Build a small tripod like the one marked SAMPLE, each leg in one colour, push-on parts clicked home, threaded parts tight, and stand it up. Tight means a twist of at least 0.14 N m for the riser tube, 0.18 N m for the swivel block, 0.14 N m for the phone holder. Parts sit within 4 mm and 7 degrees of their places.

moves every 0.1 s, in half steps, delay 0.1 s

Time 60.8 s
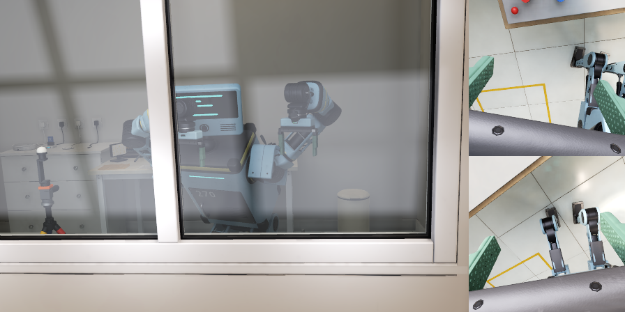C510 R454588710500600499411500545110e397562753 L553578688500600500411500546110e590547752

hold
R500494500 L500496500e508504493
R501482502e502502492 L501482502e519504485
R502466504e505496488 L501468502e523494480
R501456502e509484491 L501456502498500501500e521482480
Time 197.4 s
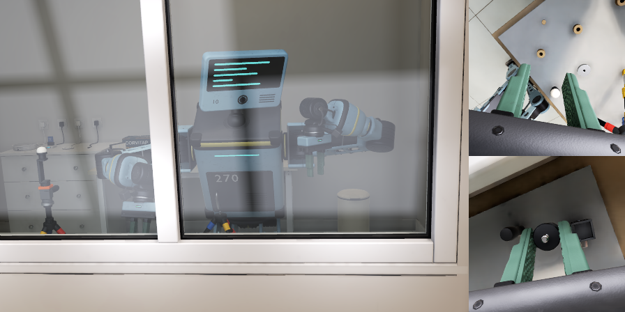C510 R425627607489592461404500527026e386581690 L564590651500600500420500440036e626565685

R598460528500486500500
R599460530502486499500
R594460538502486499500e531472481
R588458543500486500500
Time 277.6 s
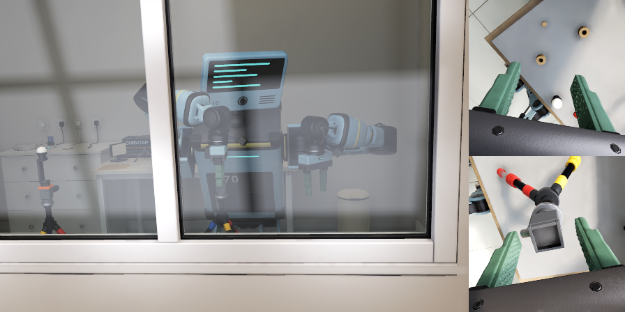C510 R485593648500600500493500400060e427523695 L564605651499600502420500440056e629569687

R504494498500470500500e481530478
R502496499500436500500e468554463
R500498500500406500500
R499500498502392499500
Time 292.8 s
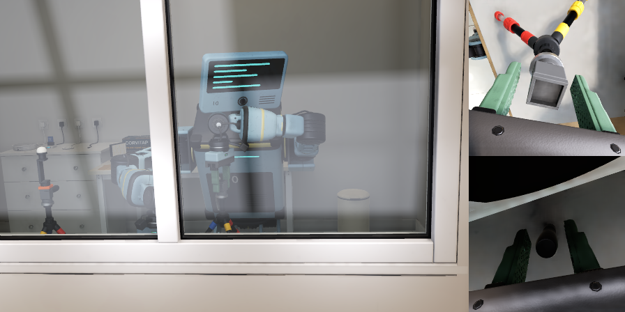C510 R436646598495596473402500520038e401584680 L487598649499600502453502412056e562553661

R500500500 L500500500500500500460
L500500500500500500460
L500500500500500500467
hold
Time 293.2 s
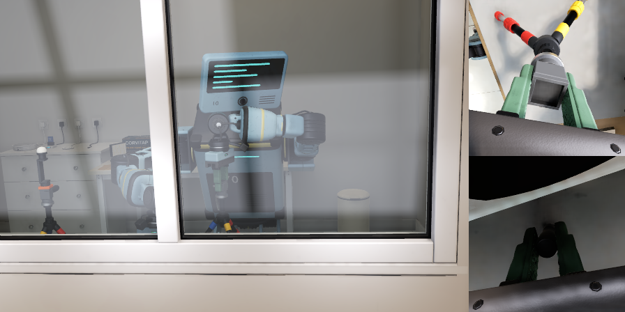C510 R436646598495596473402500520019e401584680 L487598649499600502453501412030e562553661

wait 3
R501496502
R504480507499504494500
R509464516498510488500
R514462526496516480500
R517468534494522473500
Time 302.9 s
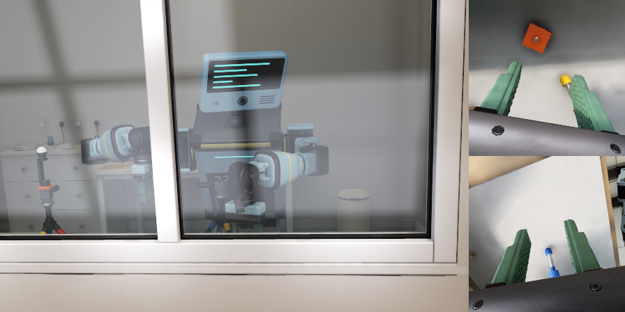C510 R420609667499600500521500598038e365572716 L506634606499600502410498543054e563578656

L512558475500536500500e487524501
L506568485500534500500
L502556495500524500500
L499528498
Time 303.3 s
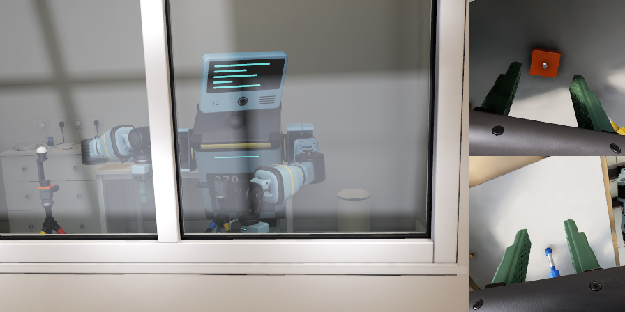C510 R420609667499600500521500598038e365573716 L508648602499600503424498565054e560584656

L500504500498502501500
hold
hold
hold
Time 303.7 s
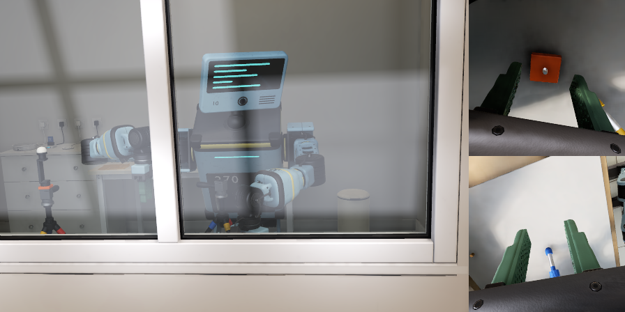C510 R420609667499600500521500598038e365573716 L508649602499600502425498566054e560586657

L503504501500488500500
L505512502500480500500
L505524502500482500500
L503530501500490500500
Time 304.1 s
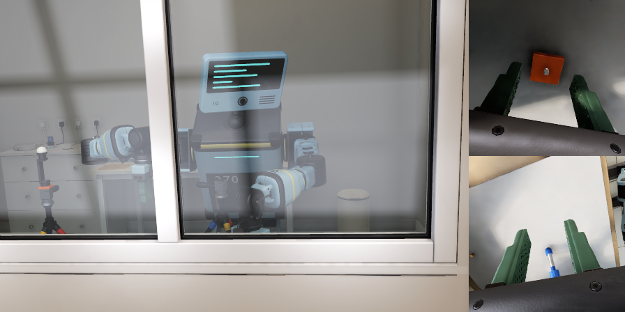C510 R420609667499600500521500598038e365573716 L509651602499600502420498559054e561587657

L501530502
L500524500
L500514500
hold
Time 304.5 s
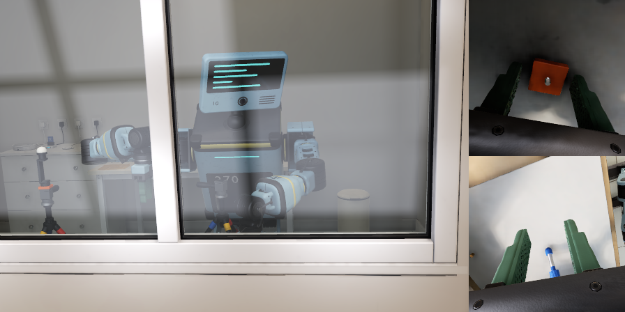C510 R420609667499600500521500598038e365573716 L509657602499600502418498557054e561590657

hold
hold
L500500500500498500460
L500500500500498500460
L500500500500500500460
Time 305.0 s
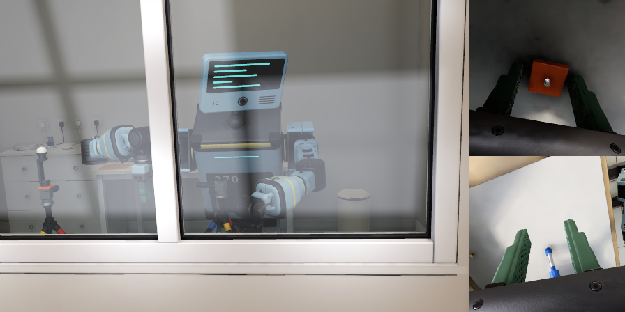C510 R420609667499600500521500598038e365573716 L509657602499600502418498557044e561591657

L500500500500502500490
L500482500500500500490
L500452500500498500490
R500500500 L494424510e514454497
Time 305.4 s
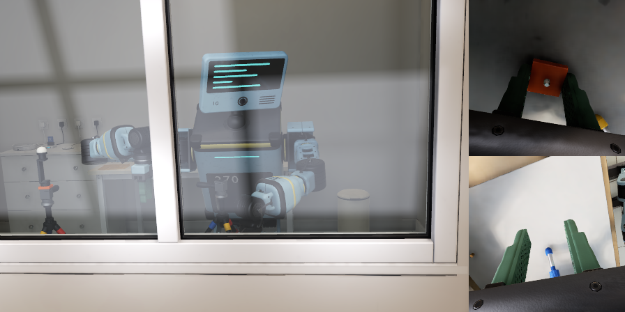C510 R420609667499600500521500598038e365573716 L509656602499600502418498557035e561590657

L485410527500498500500e516446496
L478408539502496499500e513448499
L476408543502496499500
L474408544500496500500
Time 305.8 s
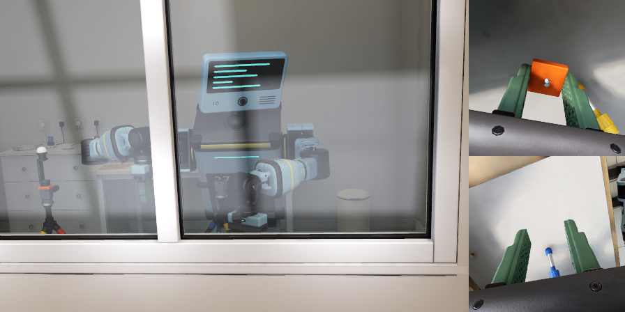C510 R420609667499600500521500598038e365573716 L507638607499600502417498555035e564580656

L474410544500496500500
L476408543
L474408544502496499500
L474408544e487448509
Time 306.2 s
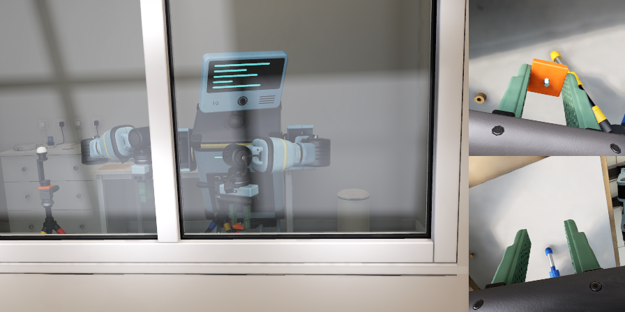C510 R420609667499600500521500598038e365573716 L501618616499600502415498553035e565571657

L474410544500496500500e485446510
L474408544e484448513
L474408544501496502500e478448514
L472416545500496500500e476444518
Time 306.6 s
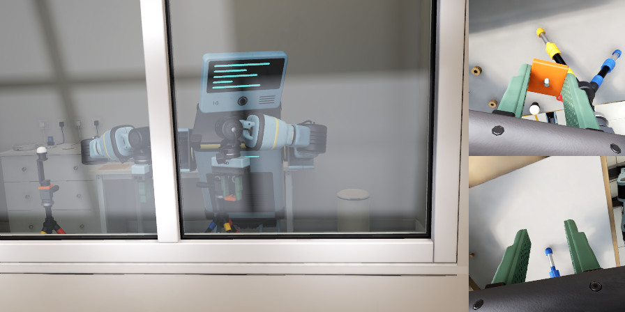C510 R420609667499600500521500598038e365573716 L495598625499600502414498551035e562560659

L471430548500496500500e478440521
L466458558500496500500e482458517
L458498569e486486508
L464518559e489500501
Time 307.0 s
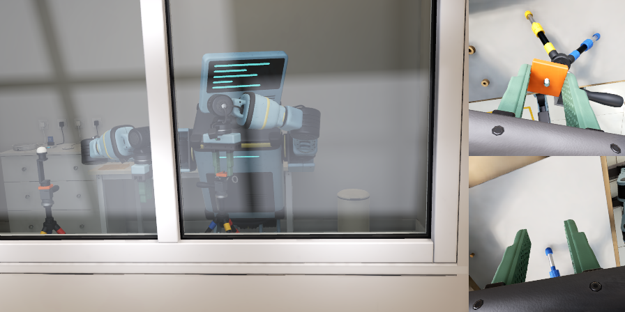C510 R420609667499600500521500598038e365573716 L489583636499600502412498548035e557548663

L482514530502498499500
hold
hold
hold
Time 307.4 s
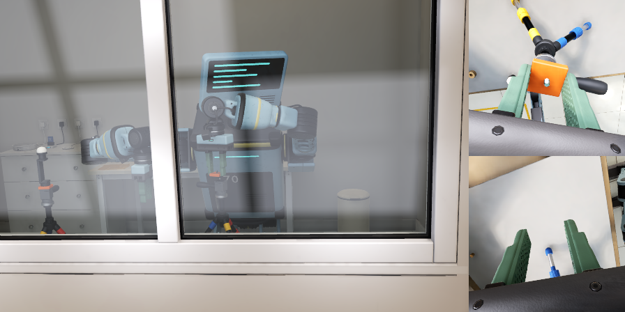C510 R420609667499600500521500598038e365572716 L484585644499600502412498547035e556548663

L510504518498502501500
L516510533
L514516526
L506518511503500501500
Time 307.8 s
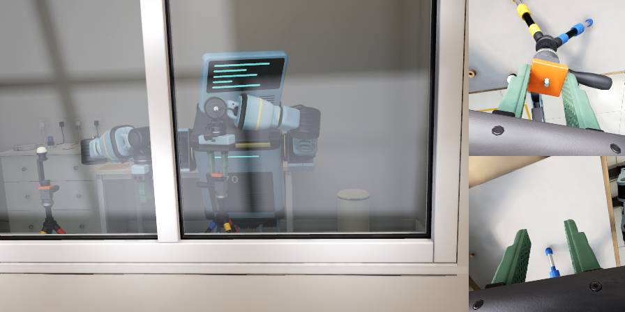C510 R420609667499600500521500598038e365572716 L486586647499600501412499548035e559548663

L499518503
L500516500
hold
hold
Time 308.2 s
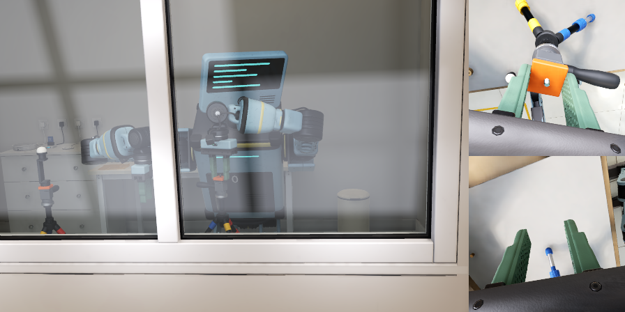C510 R420609667499600500521500598038e365572716 L487590649499600502412498548035e560551662

L500502500
hold
L500504500
L500510500
L500520500
L499528498
L499534498
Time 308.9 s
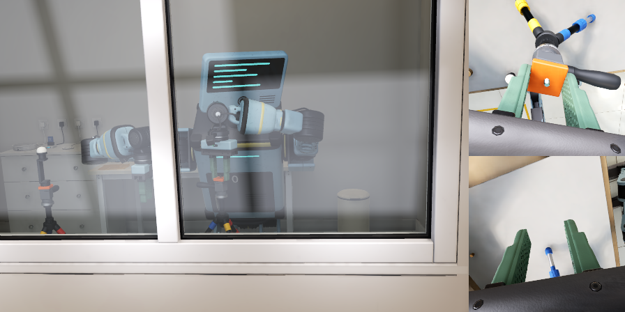C510 R420609667499600500521500598038e365572716 L487590649498600502412498548035e561551662

L501536497
hold
hold
L501530497
L501520497
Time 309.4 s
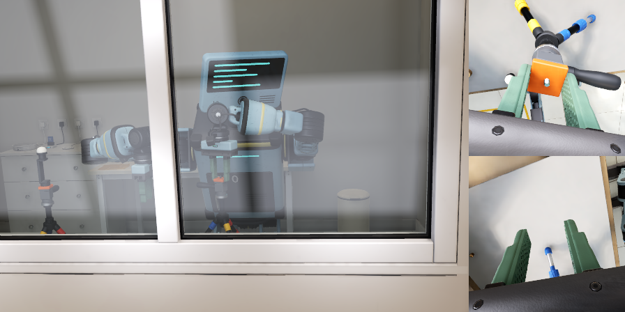C510 R420609667499600500521500598038e365573716 L487591649498600502412497548035e561551662

L499508498
L499496498e500490504
L500484500
L500484500
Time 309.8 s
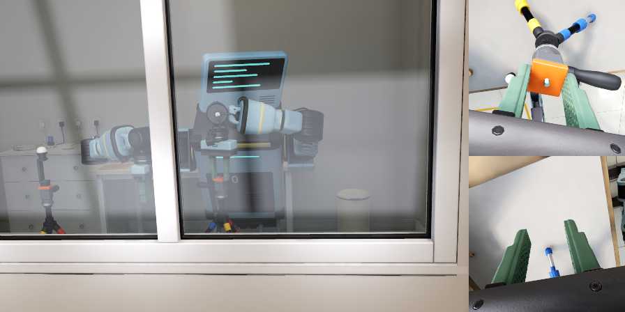C510 R420609667499600500521500598038e365573716 L487590649499600503412498548035e560551662

hold
hold
hold
L500506500
L501514502
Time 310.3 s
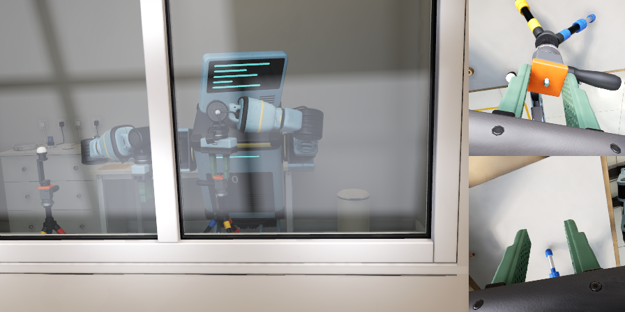C510 R420609667499600500521500598038e365573716 L487589649499600502412498548035e560549662

hold
L500502500500500500517
hold
hold
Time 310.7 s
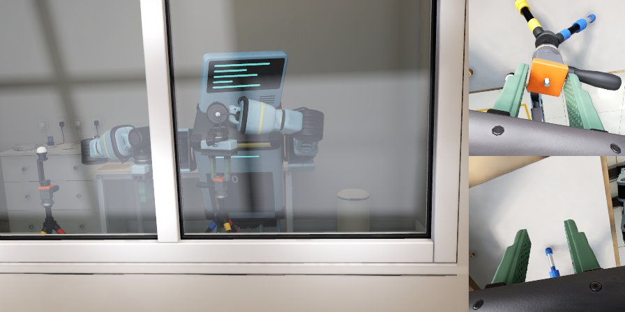C510 R420609667499600500521500598038e365573716 L487590649499600502412498548047e561550662

hold
L503496501
L508472507
L519448514
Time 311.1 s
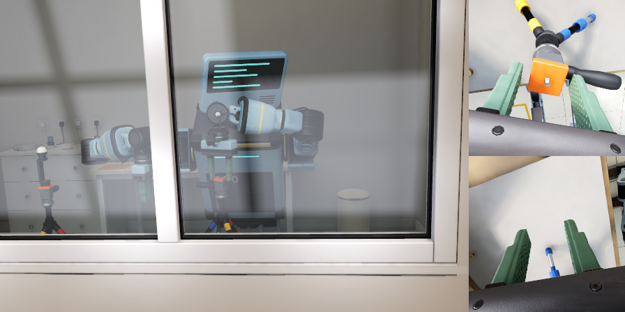C510 R420609667499600500521500598038e365573716 L487590649499600502412498548052e561550662

L540456531
L559486545
L561532544e569508501
L552572537
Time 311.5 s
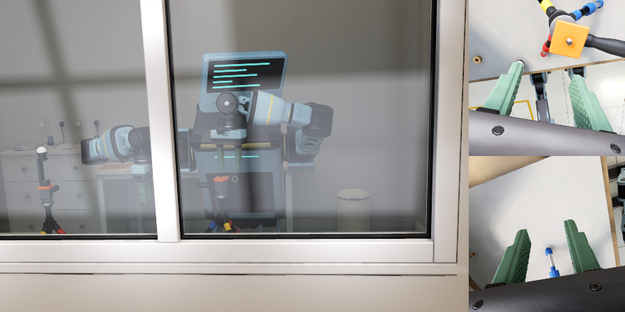C510 R420609667499600500521500598038e365573716 L496583656499600502412498548052e568547663

L544594535
L543598533
L544598535
L544598535501502502500e550544500
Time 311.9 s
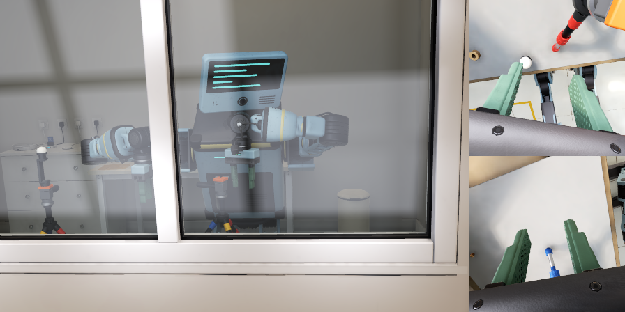C510 R420609667499600500521500598038e365573716 L506603664499600502412498548052e581555662

L543598533
L543596533
L543596533
L541598532
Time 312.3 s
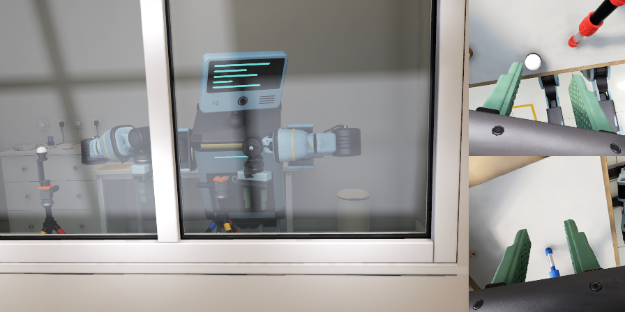C510 R420609667499600500521500598038e365573716 L516624671499600502412498548052e591566662

L531602524
L519596514e514552501
L508560507
L501520502
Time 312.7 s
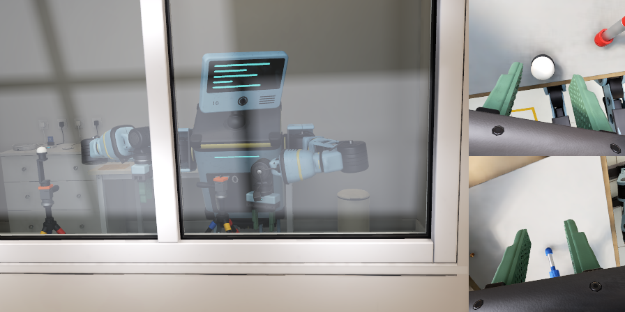C510 R420609667499600500521500598038e365573716 L522645676499600502412498548052e597578663

L500502500
hold
L502504499
L506520503
L510540506
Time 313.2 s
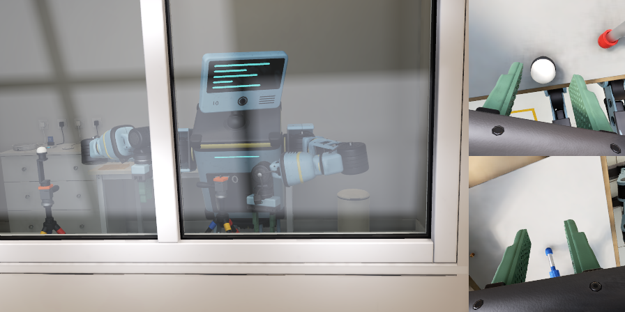C510 R420609667499600500521500598038e365573716 L522646676499600502412498548052e597579663

L507546505
L503540501
L500524500
hold
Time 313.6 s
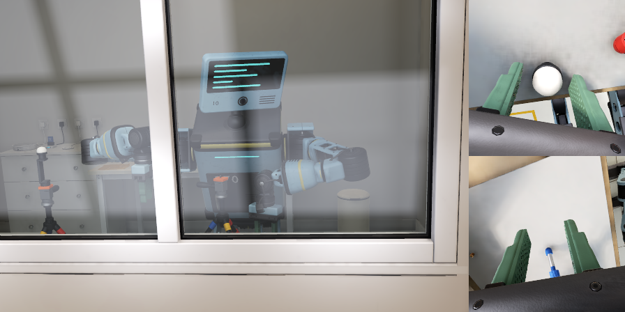C510 R420609667499600500521500598038e365573716 L523655677499600502412498548052e598585663

hold
L500498500501500502460
L500500500501500502460
L500500500500500500460
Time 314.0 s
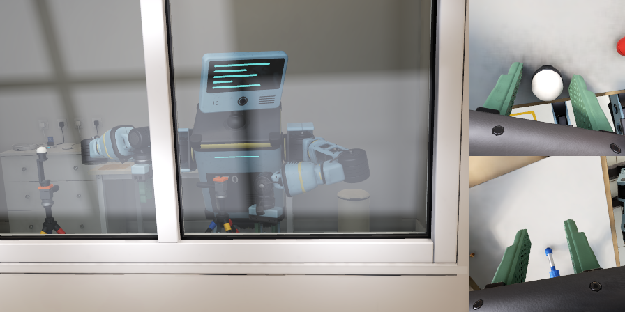C510 R420609667499600500521500598038e365573716 L523656677499600502412498548051e598586663

L500500500500500500464
hold
hold
L501496497500502500500
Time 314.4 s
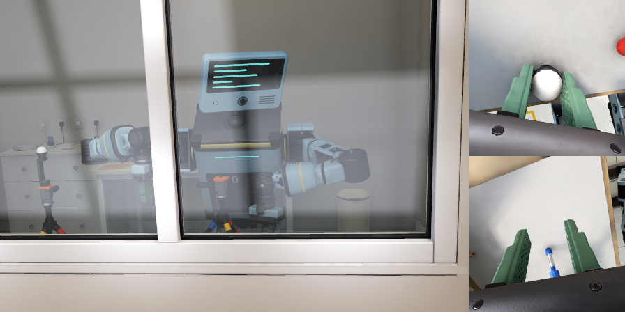C510 R420609667499600500521500598038e365573716 L523656677498600502412498548030e598586663

L509480488500508500500
L521464472500514500500
L534462454499526498500
L544468439499534498500e545468523
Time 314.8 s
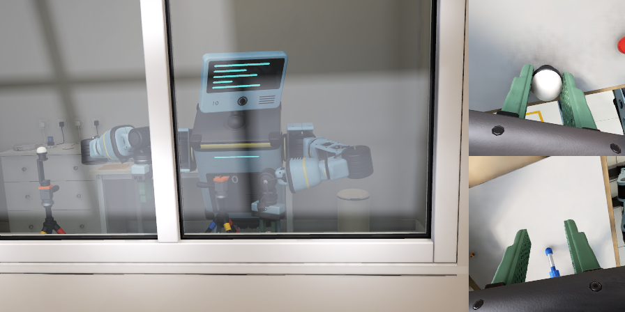C510 R420609667499600500521500598038e365573716 L526651673498600502416497555030e601583665

L549472432500538500500e549472528
L551472431500538500500
L551472431499538498500
L549472432499540498500
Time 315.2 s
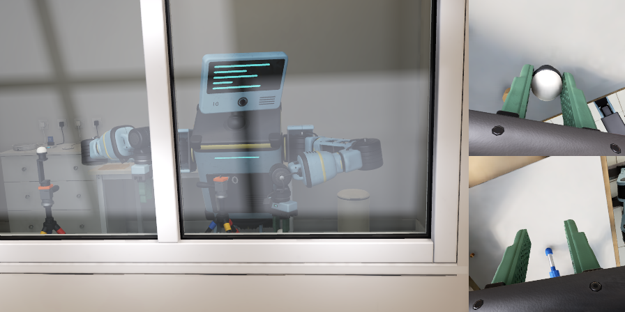C510 R420609667499600500521500598038e365573716 L537645658498600503435497576030e611578670

L549474432500540500500
L549474432500538500500
L551472431499538498500
L549472432499540498500e513486511
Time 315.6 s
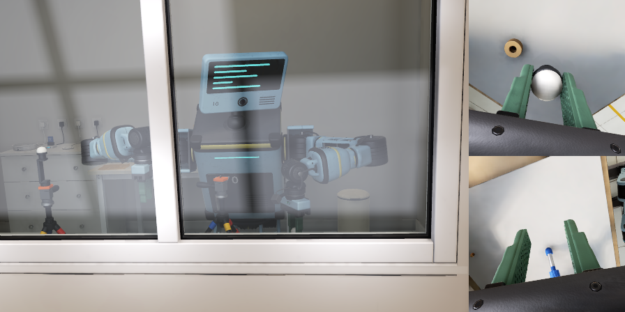C510 R420609667499600500521500598038e365573716 L547639644498600503459497591030e616576674

L549472432500540500500e506486506
L549474432500540500500e501492502
L549474432499540498500e501494502
L549472432497538499500e493492495
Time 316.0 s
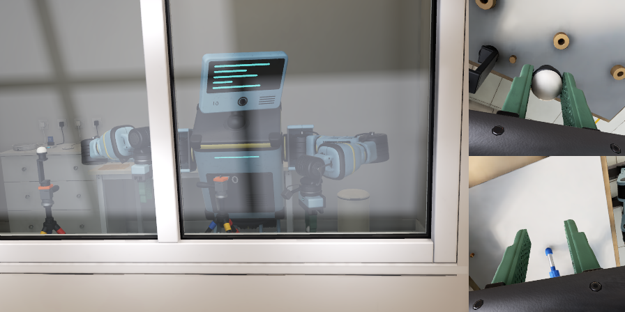C510 R420609667499600500521500598038e365573716 L558633629498600503487497599030e618574676

L549470432498538501500e493494495
L545474436500536500500e489494492
L529486461499524498500
L510494485
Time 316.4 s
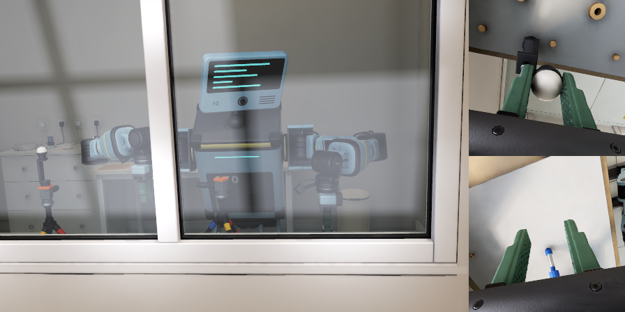C510 R420609667499600500521500598038e365573716 L568627615498600503513498599030e616572674

hold
L498500501500500500500
L499502498
L498506480
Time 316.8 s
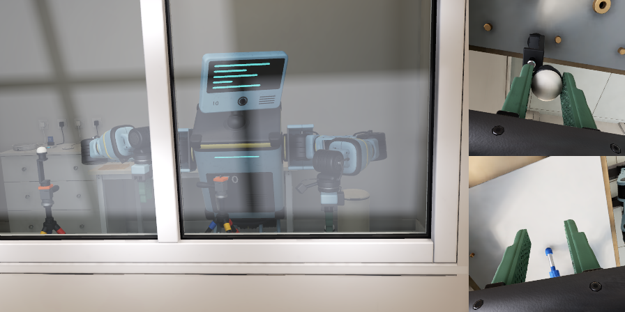C510 R420609667499600500521500598038e365573716 L569627614499600502515498599030e616572674

L498510467
L497514474
L499518489
L501518497
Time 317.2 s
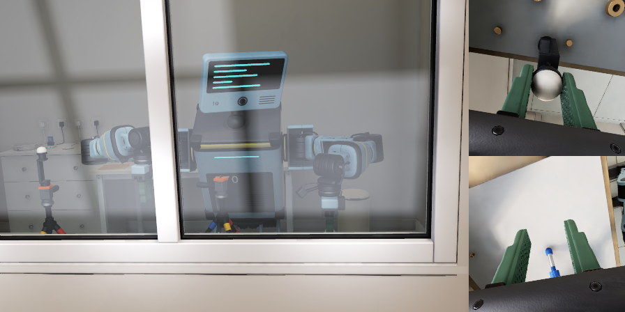C510 R420609667499600500521500598038e365573716 L568630609499600502515498599030e612573671

L500516500
L500510500
hold
hold
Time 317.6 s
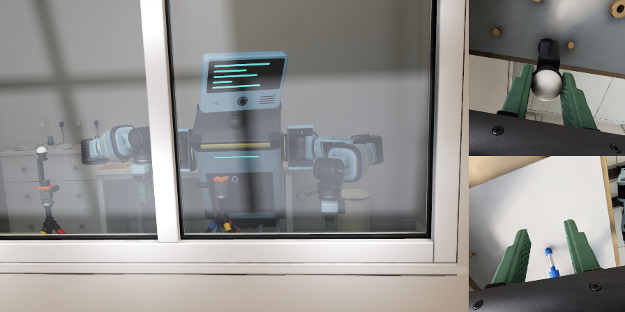C510 R420609667499600500521500598038e365573716 L568633609499600502515498599030e612575671

hold
L500508500
L500518500
L500524500
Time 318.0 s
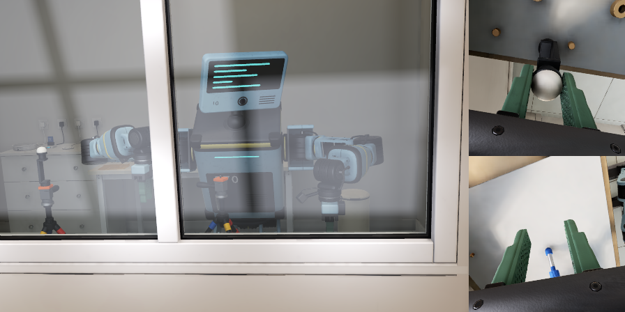C510 R420609667499600500521500598038e365573716 L568634609499600502515498599030e612575671

L500528500
L502530499
hold
hold
